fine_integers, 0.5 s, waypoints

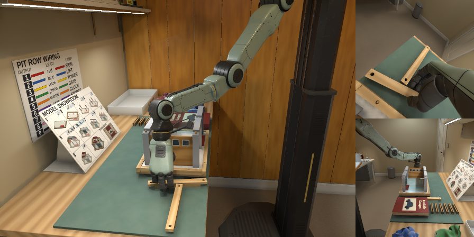R 530 450 39, -1 -35 -94, 3 94 -35, 24, tips 19 36 149, 31 78 150, 8 78 150, -13 48 79. Base. Camera 431 1238 581, 7 -93 -36, -100 -6 -3
52964,44984,3901,-554,-30842,5520,2361,1944,3567,14877,3072,7828,15001,798,7848,15030,-1347,4846,7944,0,0,0

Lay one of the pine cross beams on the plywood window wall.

54313,44391,4815,1367,-31372,110,3293,1942,3091,14831,3072,8224,15001,798,8247,14930,-1348,4846,7935,5,0,0
